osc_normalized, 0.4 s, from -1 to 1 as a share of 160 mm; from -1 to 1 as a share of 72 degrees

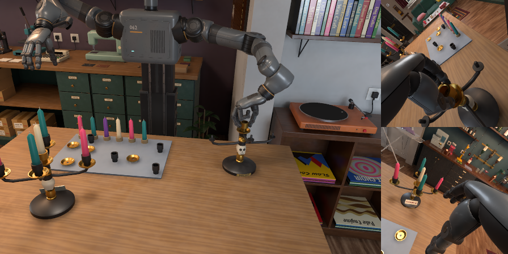R 523 -299 1254, 15 13 -98, 99 -8 14, 96, tips 17 -13 122, 29 106 123, 6 107 125, -18 107 121. L 502 462 1064, 1 -1 -100, -3 100 -1, 23, tips 17 -24 124, 25 -64 125, 6 -63 124, -13 -42 57. Camera 1569 350 1557, -89 -8 -44, -11 99 3

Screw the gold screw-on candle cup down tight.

[-0.001, -0.003, 0.000, 0.000, 0.000, 0.000, -1.00, 0.000, 0.000, 0.000, 0.000, 0.000, 0.000, 0.000, 0.000, 0.000, 0.000, 0.000, 0.000, 0.001, -0.003, -0.004, -0.001, 0.000, 0.093, 0.41, -0.005, 0.122, 0.028, 0.007, -0.084, 0.023, 0.000, -0.066, 0.023, 0.000, 0.000, 0.000]
